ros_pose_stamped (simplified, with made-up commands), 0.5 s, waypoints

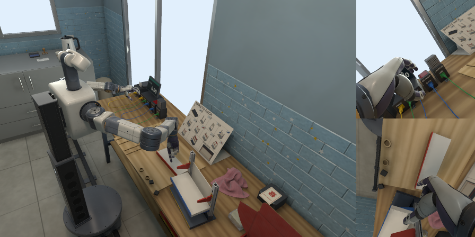R 389 -485 155, -41 -74 -53, 29 45 -85, 71, tips 15 -12 123, 15 105 124, 7 43 74, -10 40 66, -21 39 60. L 588 239 192, 53 -31 -79, -73 31 -61, 64, tips 15 -7 124, 24 -86 126, 6 -87 125, -10 -40 66, -22 -39 60. Base. Camera -315 -1251 1176, 57 60 -57, 75 -66 6
right_pose: {position: {x: 0.3891, y: -0.4850, z: 0.1546}, orientation: {x: -0.233, y: -0.843, z: 0.472, w: 0.110}}
right_gripper: {position: 0.0709}
right_thumb: {thumb_x: 0.0149, thumb_y: -0.0118, thumb_z: 0.1229}
right_index: {index_x: 0.0151, index_y: 0.1048, index_z: 0.1239}
right_middle: {middle_x: 0.0066, middle_y: 0.0434, middle_z: 0.0737}
right_ring: {ring_x: -0.0098, ring_y: 0.0400, ring_z: 0.0660}
right_little: {little_x: -0.0210, little_y: 0.0389, little_z: 0.0598}
left_pose: {position: {x: 0.5879, y: 0.2393, z: 0.1916}, orientation: {x: -0.510, y: 0.797, z: -0.288, w: 0.146}}
left_gripper: {position: 0.0643}
left_thumb: {thumb_x: 0.0145, thumb_y: -0.0069, thumb_z: 0.1241}
left_index: {index_x: 0.0237, index_y: -0.0857, index_z: 0.1257}
left_middle: {middle_x: 0.0060, middle_y: -0.0867, middle_z: 0.1249}
left_ring: {ring_x: -0.0097, ring_y: -0.0401, ring_z: 0.0659}
left_little: {little_x: -0.0215, little_y: -0.0394, little_z: 0.0596}
base: {forward: 0.0000, left: 0.0000, turn_left: 0.000}

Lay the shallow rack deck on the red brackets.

right_pose: {position: {x: 0.4207, y: -0.4455, z: 0.1227}, orientation: {x: -0.469, y: -0.825, z: 0.306, w: 0.075}}
right_gripper: {position: 0.0715}
right_thumb: {thumb_x: 0.0151, thumb_y: -0.0128, thumb_z: 0.1225}
right_index: {index_x: 0.0150, index_y: 0.1051, index_z: 0.1244}
right_middle: {middle_x: 0.0066, middle_y: 0.0442, middle_z: 0.0732}
right_ring: {ring_x: -0.0100, ring_y: 0.0404, ring_z: 0.0656}
right_little: {little_x: -0.0206, little_y: 0.0388, little_z: 0.0598}
left_pose: {position: {x: 0.5879, y: 0.2389, z: 0.1917}, orientation: {x: -0.510, y: 0.797, z: -0.288, w: 0.146}}
left_gripper: {position: 0.0645}
left_thumb: {thumb_x: 0.0146, thumb_y: -0.0070, thumb_z: 0.1242}
left_index: {index_x: 0.0236, index_y: -0.0859, index_z: 0.1257}
left_middle: {middle_x: 0.0061, middle_y: -0.0868, middle_z: 0.1251}
left_ring: {ring_x: -0.0097, ring_y: -0.0401, ring_z: 0.0662}
left_little: {little_x: -0.0213, little_y: -0.0389, little_z: 0.0596}
base: {forward: 0.0000, left: -0.0001, turn_left: 0.000}
